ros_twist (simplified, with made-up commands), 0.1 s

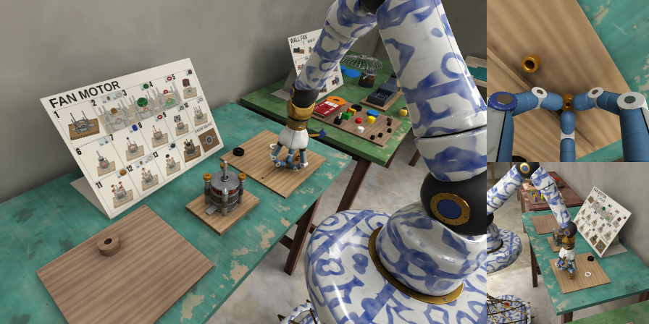R 468 -120 9, 0 0 -100, -54 84 0, 14, tips 0 -15 132, 13 7 132, -12 7 132. Base. Camera 65 449 542, 58 -54 -62, -63 -77 8

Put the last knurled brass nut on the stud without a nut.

twist: {linear: {x: 0.001, y: 0.005, z: 0.039}, angular: {x: 0.00, y: 0.00, z: 0.00}}
gripper: {position: 0.000}
thumb: {thumb_x: 0.000, thumb_y: 0.000, thumb_z: 0.000}
index: {index_x: 0.000, index_y: 0.000, index_z: 0.000}
middle: {middle_x: 0.000, middle_y: 0.000, middle_z: 0.000}
cmd_vel: {linear: {x: 0.000, y: 0.000}, angular: {z: 0.00}}
